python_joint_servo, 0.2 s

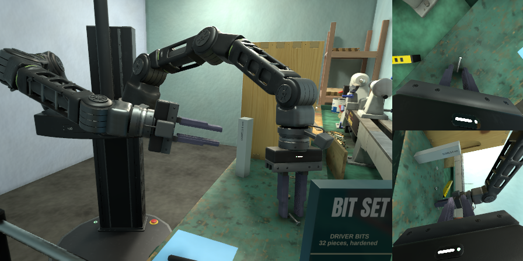R joints -11 90 47 55 21 34 -17, 518 411 174, -11 97 -20, -10 19 98, 22. L joints 43 54 13 51 -26 58 -22, 577 583 16, 14 1 -99, 11 -99 0, 26. Torso joints 541. Camera 1087 350 335, -97 3 -25, 3 100 2
right.servo_j([-0.186, 1.564, 0.820, 0.954, 0.360, 0.600, -0.293])
right.gripper.move(0.022)
left.servo_j([0.759, 0.944, 0.232, 0.896, -0.458, 1.012, -0.377])
left.gripper.move(0.026)
torso.move(0.541)

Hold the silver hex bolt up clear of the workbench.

right.servo_j([-0.187, 1.565, 0.820, 0.952, 0.360, 0.601, -0.293])
left.servo_j([0.761, 0.955, 0.230, 0.891, -0.458, 1.004, -0.379])
